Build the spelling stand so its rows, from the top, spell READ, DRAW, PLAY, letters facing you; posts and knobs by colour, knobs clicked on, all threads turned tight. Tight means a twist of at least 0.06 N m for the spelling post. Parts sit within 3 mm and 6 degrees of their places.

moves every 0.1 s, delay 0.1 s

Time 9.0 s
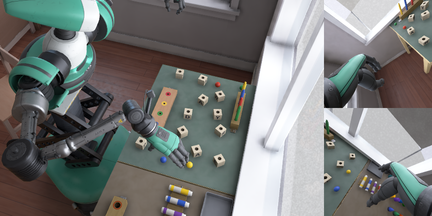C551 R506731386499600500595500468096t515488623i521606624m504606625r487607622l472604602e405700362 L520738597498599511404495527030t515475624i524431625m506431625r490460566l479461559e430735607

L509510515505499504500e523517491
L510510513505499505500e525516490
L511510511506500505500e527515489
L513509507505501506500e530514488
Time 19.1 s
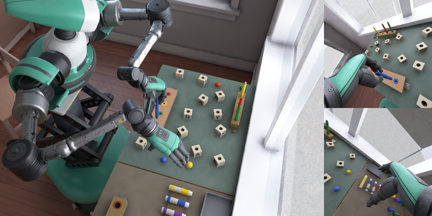C551 R506730386500600500595500468096t515488623i521606624m504606625r487607622l472604602e405701362 L498749457500600500413500450007t515466624i524444625m506445625r490459561l479460555e501694524

L496511492502500500500e495491486
L496512491502500499500e494489485
L497511493502500499500e494490486
L498507496e496492492
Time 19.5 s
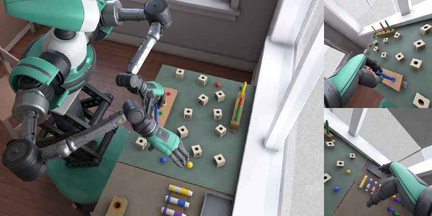C551 R506731385500600500595500468096t515488623i521606624m504606625r487607622l472604602e405700362 L497754454501600503413502450007t515466624i524444625m506445625r490459561l479460555e499690518

Le498496497
L500501500
hold
hold
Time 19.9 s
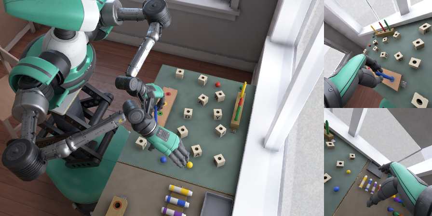C551 R506731386499600500595500468096t515488623i521606624m504606625r487607622l472604602e405700363 L497755453501600503413502450007t515466624i524444625m506445625r490459561l479460555e498689518

hold
Le499495500
L500501502
L499502502e498492500
L500503502e497492498
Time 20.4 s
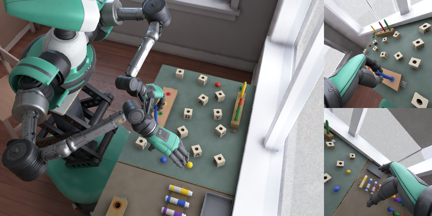C551 R506731385499600500595500468096t515488623i521606624m504606625r487607622l472604602e405700362 L497755454501600503413502451007t515466624i524444625m506445625r490459561l479460555e498688518

L500503501e498494499
L500505500
L500504500
hold
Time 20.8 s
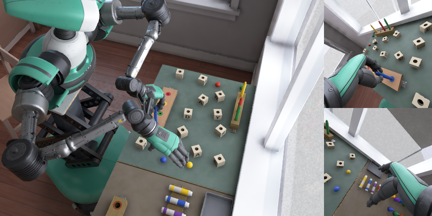C551 R506731385499600500595500468096t515488623i521606624m504606625r487607622l472604602e405700362 L497757454501600503413502451007t515466624i524444625m506445625r490459561l479460555e498686517

hold
L500501500500512500500t501492498i499503499m500504498
L500501500500525500500t501487496i499505498m499506497r500499498l500500498
L500501500500540500500t501486496i499506498m499507497r500500497e504490528
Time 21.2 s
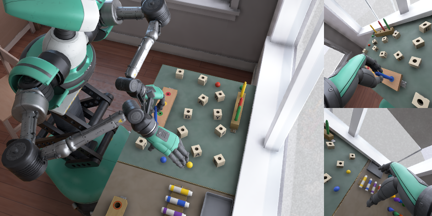C551 R506731385500600500595500468096t515488623i521606624m504606625r487607622l472604602e405700362 L497757454502600502409502459006t515465624i524445625m506445625r490459561l479460555e498686520

L501501501500550500500r500500497l500499498
L501501501500555500500r499499497l500499498e504492550
L501501501500556500500
L501501501500556500500e500500556
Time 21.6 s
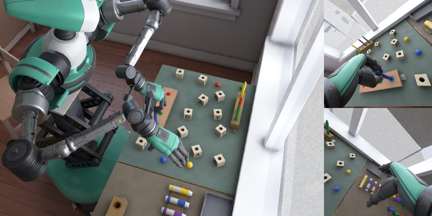C551 R506730386500600500595500468096t515488623i521606624m504606625r487607622l472604602e405700362 L497757454503600501403503526005t515465624i524446625m506446624r490458557l478459552e500682538

L501501501500555500500
L501501500500553500500
Re500499500 L501501501500551500500e493499533
L502501501499546501500
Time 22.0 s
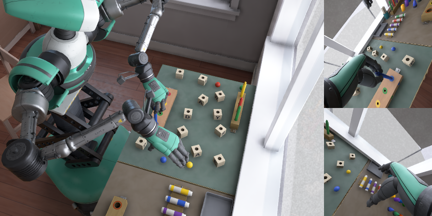C551 R506731386500600500595500468096t515488623i521606624m504606625r487607622l472604602e405700362 L497757454504600500447502585004t515465624i524445625m506447624r490458557l478459552e499683556

L502501500499540501500
L502501499499537500500
L502500499499537500500e507532504
L501500498499539501500e510549503
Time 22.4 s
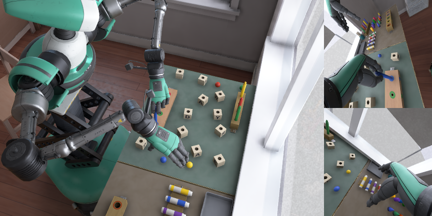C551 R506730386500600500595500468096t515488623i521606624m504606625r487607622l472604602e405700362 L497757454503600498494502600004t516464624i524445625m506447624r490458557l478459552e498684559

L501500499500540501500t499486495i498507498m500504498r500499499l500500499e510556495
L501500499500545500500
L501501499500551500500
L501501499500555501500t498488496i498508497
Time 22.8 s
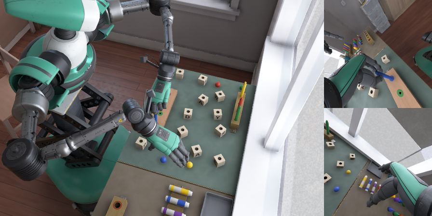C551 R506730386500600500595500468096t515488623i521606624m504606625r487607622l472604602e405700363 L497757454502600497556501583004t517464624i524444626m506447624r490457556l478459551e502705554

L500501498500556501500e506512450
L500500498500557501500
L500499499500557501500e499497444
L500499499501556500500e495492445
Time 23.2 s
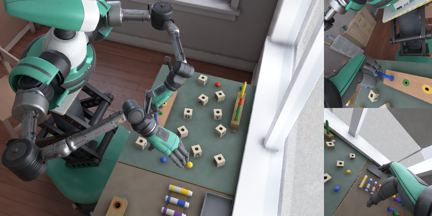C551 R506731386499600500595500468096t515488623i521606624m504606625r487607622l472604602e405700362 L497758454499600497598502520004t516464624i524444625m506447624r490457556l478459551e503708534

L499498499501556500500
L499497499501556500500t497487496i498509497m500505498e489485452
L499496499501556500500e487474458
L499496499500549500500e488474468
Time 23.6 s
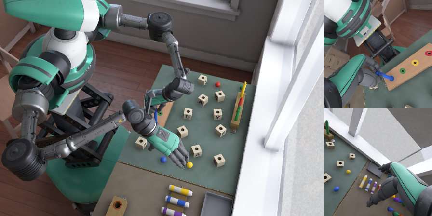C551 R506731385499600500595501468096t515488623i521606624m504606625r487607622l472604602e405700362 L497757454497600499584502446004t515464624i524444626m506446625r490457556l478459551e499702515

L499496500500538500500e491484479
L499496500501523500500
hold
Lt500488495m500507496
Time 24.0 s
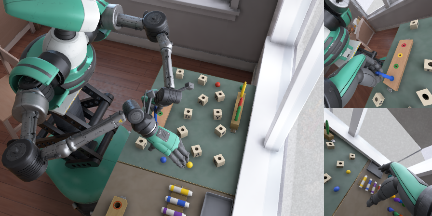C551 R506730385499600500595500468096t515488623i521606624m504606625r487607622l472604602e405700362 L497757454497600501552502414004t514463624i524445626m506445626r490457556l478459551e497698509

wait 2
Lt501493498i498506498m500504498
Lt500499500i500501500m500501500
Lt500501500i500499500m500499500
Lt500501500i500499500m500498500
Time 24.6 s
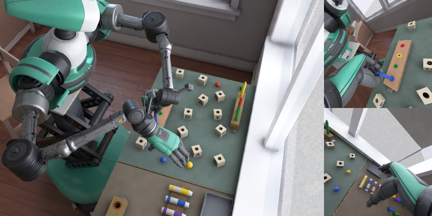C551 R506731385499600500595500468096t515488623i521606624m504606625r487607622l472604602e405700362 L497757454497600501551502414006t514465624i525443626m506445626r490457556l478459551e497698509

L500499500500501500500t500502500i500498499m500498499
Lt500502500i500498500m500497500
Lt501507500i500492499m500491499r500502502l501501502
Lt501506500i499492500m500491500r500501504l500501503
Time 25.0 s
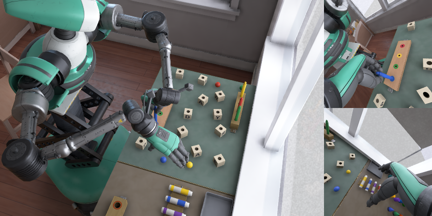C551 R506731385499600500595500468096t515488623i521606624m504606625r487607622l472604602e405700362 L497756454497600501551502414011t513467624i525441626m506442626r490457556l478459551e497698509

Lt501504500i499495500m500494500r500502507l501503504
Ll501501505
L499500501500495500500r500500504
L499500501500484499500r500500502l500500503
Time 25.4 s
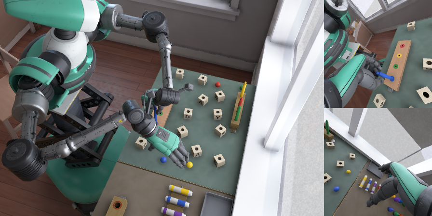C551 R506731385499600500595500468096t515488623i521606624m504606625r487607622l472604602e405700362 L497756454497600501551502414023t514472624i524434626m506434625r490459563l479461556e497698509

L500501501500471498500r500500502l500500502
L500501501500458498500e509503522
L500501501500449498500r500500501l501500501
L500500502500445499500r500501501e511499541
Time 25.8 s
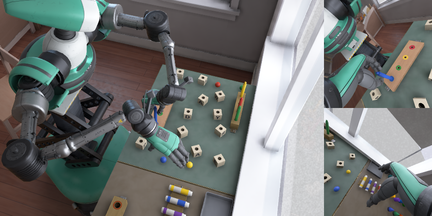C551 R506731385499600500595500468096t515488623i521606624m504606625r487607622l472604602e405700362 L497757454499600500583501445023t514472624i524434626m506434625r490459565l478461559e500700518

L500500501499444499500
L499500501499444499500l500500501e507496550
L499500500499444500500
L500499500499444501500e500490551
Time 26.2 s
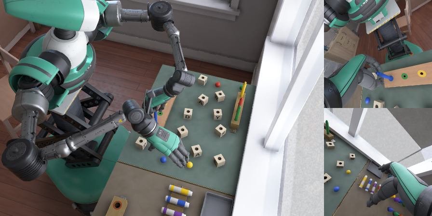C551 R506731386500600500595500468096t515488623i521606624m504606625r487607622l472604602e405700363 L497757454501600501598499519023t514472624i524434626m506434625r490460566l479461559e503699537

L501499500499444500500
L500499500499445500500e492479543
L500499500499447500500
L499499500499452500500
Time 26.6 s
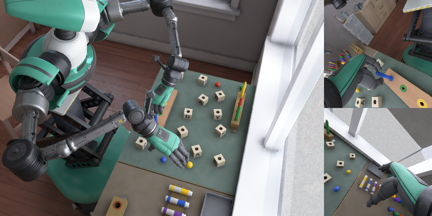C551 R507730386499600500595500468096t515488623i521606624m504606625r487607622l472604602e405700362 L497757454500600500557499582023t514472624i524434626m506434625r490460566l479461560e501691553

L499500500499456500500e485456510
L500499500499461500500
L500499501500466500500e482452489
L499499500500470500500e486466487
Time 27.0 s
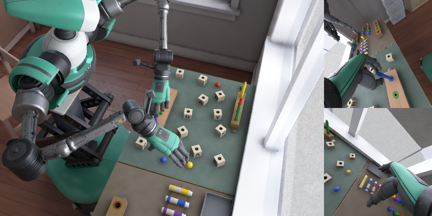C551 R506731385499600500595501468096t515488623i521606624m504606625r487607622l472604602e405700362 L497757454500600499502501600023t514472624i524434626m506434625r490460566l479461560e495673554

L499499500500470500500e493484491
L499500500500466500500e504507498
L501500500500460500500e512522498
L502499499500454500500
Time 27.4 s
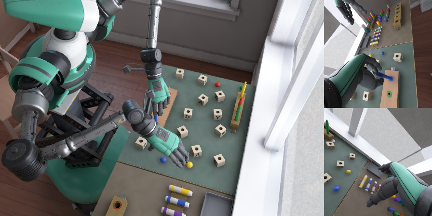C551 R506731385499600500595500468096t515488623i521606624m504606625r487607622l472604602e405700362 L496757454500600500459500591023t514472624i524434626m506434625r490460566l479461560e495673552

L501498499500449499500
L500499499500446499500e502496455
L500500500500444499500
L500500501500444500500t501496500i500506500m500505500e496499447
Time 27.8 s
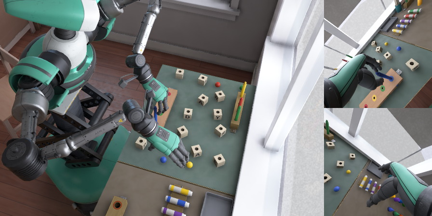C551 R506731385499600500595500468096t515488623i521606624m504606625r487607622l472604602e405700362 L497757454500600499409501542023t514472624i524434626m506434625r490460566l479461560e496674537

L500500501500444500500
L500500501501447500500t500496500i500507499m500506499e494505455
L499500500501456501500t500499500i500507499m500506499
L498499500501469501500t500501500i500506500m500505500
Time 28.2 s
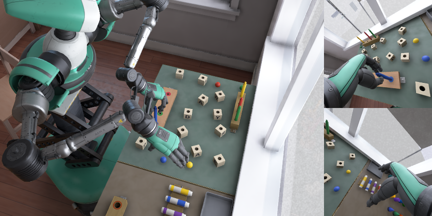C551 R506731386499600500595500468096t515488623i521606624m504606625r487607622l472604602e405700362 L497757454501600499403500477015t515469624i524440626m506439625r490460566l479461560e495675523

L499500501501484501500i500505500m500504500
L500500501i500505500m500504500
L500500500500499500500i499501500m500505500
L499500500500504500500m500505500
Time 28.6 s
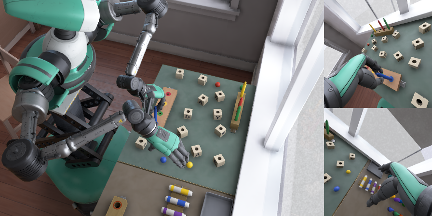C551 R506731386499600500595501468096t515488623i521606624m504606625r487607622l472604602e405700362 L497757454500600499413500451009t515470624i524447626m506445625r490460566l479461560e494677517

L499500500500515500500t500495499i499503499m500501499
L499500500500529500500t501490498i499506498m499503498r500500498l500500498e502492519
L499500500500543500500t502484495i498509496m499505496r500500497l501500497
L500500500500552500500m499506497r500500497e504492541
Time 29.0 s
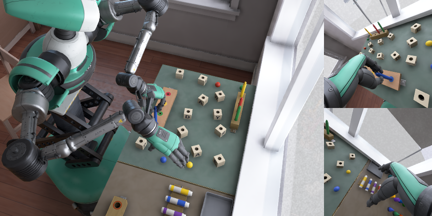C551 R506731385499600500595500468096t515488623i521606624m504606625r487607622l472604602e405700363 L497757454500600499403500476006t515467624i524447626m506447625r490460565l478461559e495674524

L500500500500555500500t501485495i498509496m500506496r500500497l501499497
L500499500500555500500m500506497r500500497e503500552
L500500500500556500500r500500497l500500498
L499499500500554500500r500500497l500500498e499506547
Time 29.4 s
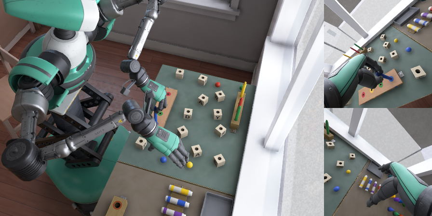C551 R506731385500600500595500468096t515488623i521606624m504606625r487607622l472604602e405700362 L497757454500600500409500541004t515466624i525448625m506447624r490460561l479460556e497674538

L499499500499549500500
L500500501499545501500r500499497l500499498e494497523
L500500501500541501500t501485496i496510497m499508497l500499498
L500499500500537500500
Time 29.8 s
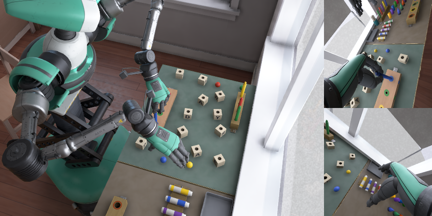C551 R506730386500600500595500468096t515488623i521606624m504606625r487607622l472604602e405700362 L497757454500600500464500593004t516466623i525448625m506446625r490460558l478460553e495674554

L500500499499535500500e510532514
L500500500499537501500t500485495r500499499l500499499e515553513
L501500501500541501500e515563509
L501500501500544500500
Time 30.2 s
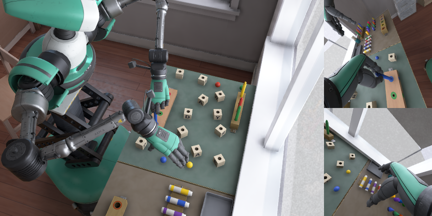C551 R506730386500600500595500468096t515488623i521606624m504606625r487607622l472604602e405700362 L496757453501600500506500600004t515466624i523449626m505448625r490459557l478459552e498685558

L501500501500549500500m501506496r499498499
L501501500500553500500
L500501500500556500500
L500500501501556500500e505510451
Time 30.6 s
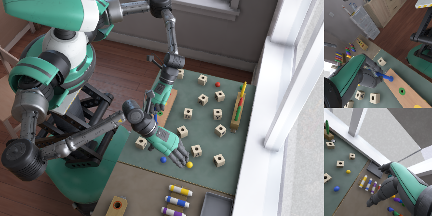C551 R506730385500600500595500468096t515488623i521606624m504606625r487607622l472604602e405700362 L497757454501600499573500568004t515466624i524448626m506447625r490457556l478458551e503704547

L500500501501556500500
L500500500501557500500e498498445
L500500500501557500500e494493447
L501500500501556499500
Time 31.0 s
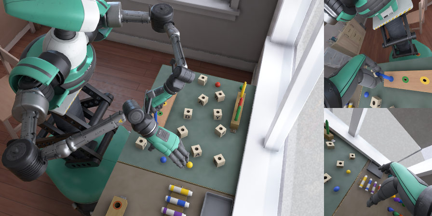C551 R506731386499600500595500468096t515488623i521606624m504606625r487607622l472604602e405700362 L497757454500600499600500497004t515466624i523448626m507446625r489457556l478458551e503704527

L501500500501556499500e489492457
L500500500500554499500t501489496i498508496m499506497e488483464
L500500500501546499500t500496499i499503499m500502499
L500500500501536499500t500501500i500499500m500499500
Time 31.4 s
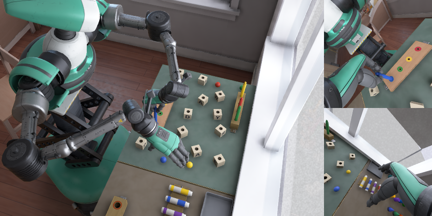C551 R506731386499600500595500468096t515488623i521606624m504606625r487607622l472604602e405700363 L497757454499600499576500435004t515466624i524448626m507446625r489457556l478458551e499701515

L500500500501521499500t500501500i500499500m500498500e496495491
Lt500502500i500498500m500498500
Lt500502500i499498500m500497500
Lt500505500i499493500m500493500r500501501l500501501
